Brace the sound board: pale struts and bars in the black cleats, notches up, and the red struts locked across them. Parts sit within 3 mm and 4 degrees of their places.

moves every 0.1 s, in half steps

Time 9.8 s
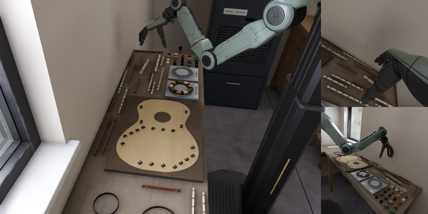C538 R500656593500600500402500518115t519487648i527625649m505626650r484626645e576646537

hold
Rm500498500
Ri497500500m500477498r500488501
Ri495500500m501448482r500451492
Ri493500499m502436455r502430465
Rm502454450r503441438
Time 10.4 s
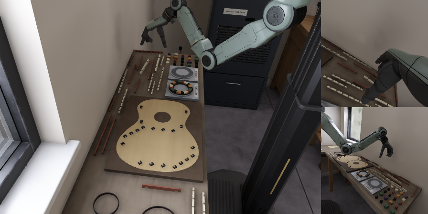C538 R500656593500600500402500518086t519487648i521622649m506563618r484562624e576646537

Rm502480465r504473445
hold
Rm500498492r500500491
Ri500501500m500500494
R502512499t500503501i500497500
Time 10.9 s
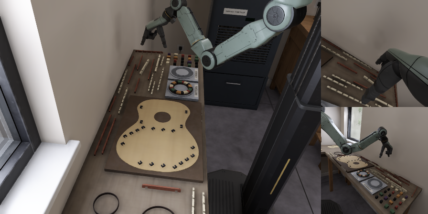C538 R500656593500600500402500518081t520487648i520621650m508552591r487549580e576646537

R503534500t500507501i500494500
R506562501500502500500t500510501i500491500
R510586500500504500500t500511500i500490500
R521594501500506500500t500510500i500490500
R535592503500506500500t500510500i500489500
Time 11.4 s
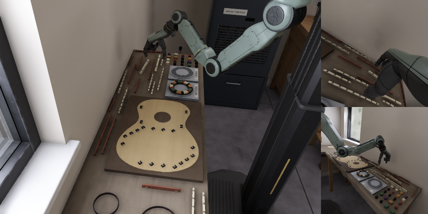C538 R504676593500600499402500521058t520502649i520606650m508553590r487549580e581653531

R544592504501506502500t500511500i500489500
R546592505501506502500t500511500i500489500
R538586504500506500500t500511500i500490500
R525578503t500510500i500490500
R513564500t500510500i500489500
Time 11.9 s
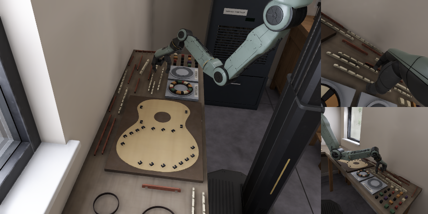C538 R514700594500600499403500525033t520519649i520589650m508553590r487549580e591660523

R506546498t500510500i500489500
R503524500t500510500i501489500
Rt500510500i501489500
R500500500t500510500i501494500
Rt500511500i500494500
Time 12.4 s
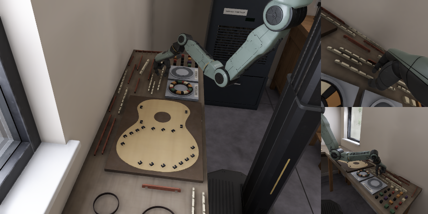C538 R514705594500600500403500525011t520534649i521574650m508552590r487549580e592661521

Rt500500499i500498500
Rt500503499i501492499m500500498r500500498
Rt500502500i500498500m500500499r500499500
Rm500500501r500500501
Rt500503500m500500501r500500501
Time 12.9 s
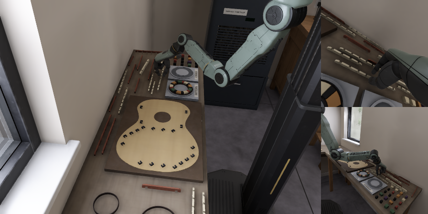C538 R514705594500600500403500525003t520539649i521570650m508552590r487548580e592661521

Ri500499499
Rt500505498i501495498m500500498r500500498
Rt500502500i500501500m500500501r500500499
Rm500500501r500500501
R500510500502502499500m500500501r500500501
R500524500
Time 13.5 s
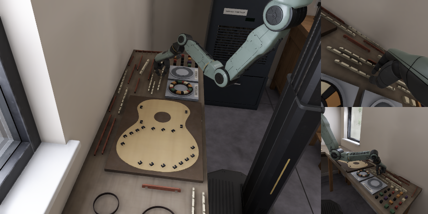C538 R514705594500600500403500526001t520542648i522570650m508553590r487548580e592661521

R500528500
R500524500501500502500
R500516500
hold
hold
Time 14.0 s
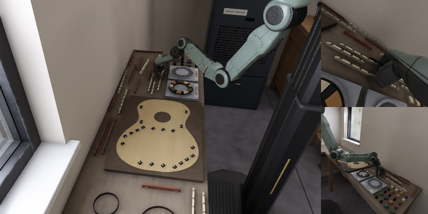C538 R514710594500600501403499526000t520542648i522570650m508553590r487548580e593662520

Rt500501500i500500501
Rt499504500i500497500
Ri500496500
Rt500504500i501495500
Rt500504500
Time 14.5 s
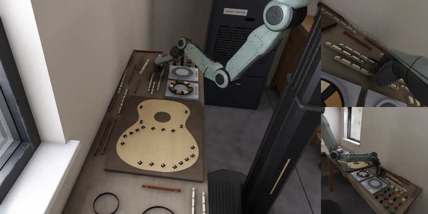C538 R514710594499600501403499526000t519545649i522568651m508553590r487548580e593662520

Rt501502499i501497499m500500499
R502506499t501506498i501494497m500500496r500500497
Rt501507498i501492497r500500496
Rm500500496
Rm500500496r500500496
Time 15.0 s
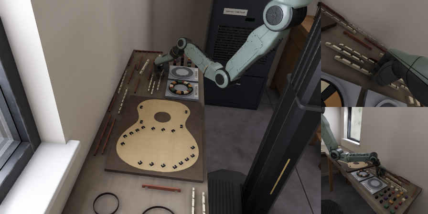C538 R514710594499600501403499526000t519546649i522567650m508553586r487548576e593662520

R502502499m500500496
R502496499m500500496r500500497
R502488499m500500496r500501497
R500478500
R499468496t501507498m500500497r500501497
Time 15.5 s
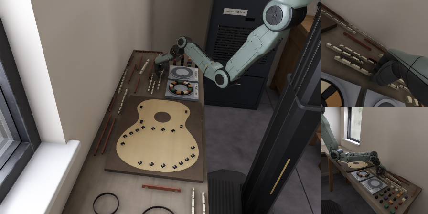C538 R514708594500600501403500526000t519546649i522566650m508553580r487549571e593662520

R499456476500498500500m500500497r500501497
R501450452500494500500
R500452424500490500500m500501498r500501498
R500458404498488501500
R500472394498484501500
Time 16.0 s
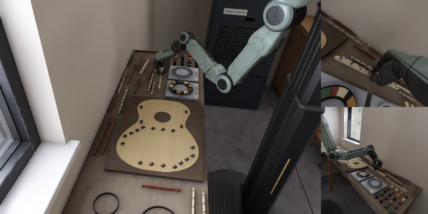C538 R514695579499600501402499520000t519546649i522566650m508554576r487551568e595665512

R500484392497484500500
R500494392497484500500
R499500390498482501500
R501502389498480501500
R501500389498480501500
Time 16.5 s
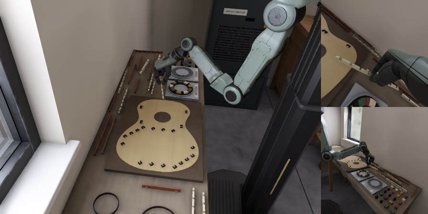C538 R514693549498600501400498503000t519546649i522566650m508554576r487551568e603670498

R501502389498480501500
R500502392498480501500
R500502392498480501500
R499502390496480501500
R501502389496478501500
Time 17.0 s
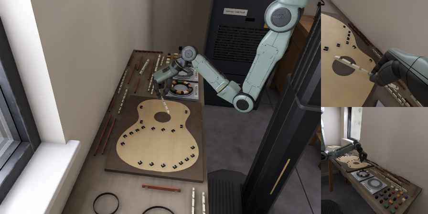C538 R513693518497600501401497485000t519546649i522566650m508554576r487551568e611672487

R502500390498478501500
R500500392498480501500
R499502390497482502500
R499502390497482502500
R499502390497482502500
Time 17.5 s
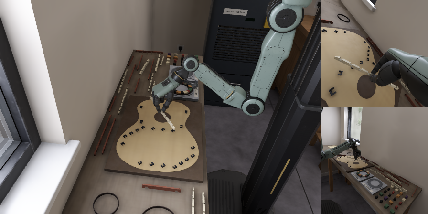C538 R513693488496600500406496467000t519546649i522566650m508554576r487551568e618673483

R500502392497482502500
R500502392497482500500
R498504391497484500500
R498510396497486502500
R499522410497490502500
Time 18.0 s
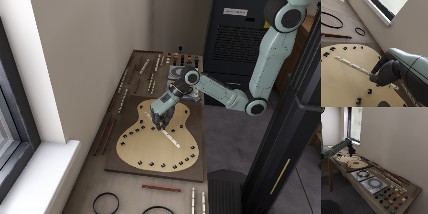C538 R513695458495600498412495452000t519546649i522566650m508554576r487551568e619673483

R499532430498492501500
R500532460
R499528486
R500518497
hold
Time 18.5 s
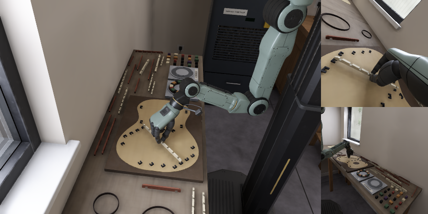C538 R513702448495600498414495449000t519546649i522566650m508554576r487551568e620673483

R498500501498500501500
hold
R500500500
R502500503497498502500
R505500504495496504500
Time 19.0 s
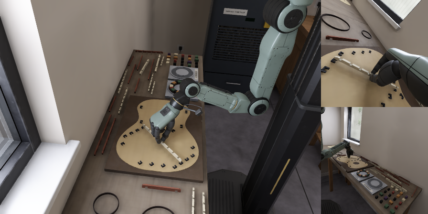C538 R513702448494600496414493449000t519546649i522566650m508554576r487551568e621672483

R504502502
hold
R500504500
R499506498
R499508498
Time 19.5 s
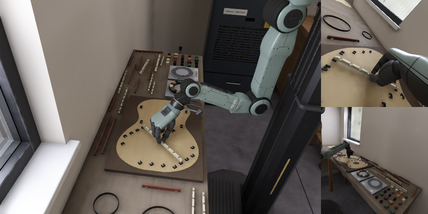C538 R513703448493600495415492448000t519546649i522566650m508554576r487551568e622672483

R497508500
R499506498
R500506500
hold
hold
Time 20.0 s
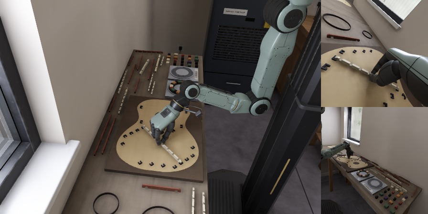C538 R513704448493600495415492448000t519546649i522566650m508554576r487551568e622672483

hold
R502502499
hold
R502500499497500500500
R500500500
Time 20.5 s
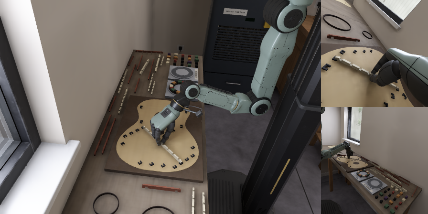C538 R513705448493600494415491448000t519546649i522566650m508554576r487551568e622672483

R500500500499500498500
hold
hold
Rt501504499i501496499
Rt499500500i500499500
Rt500499500i500501500
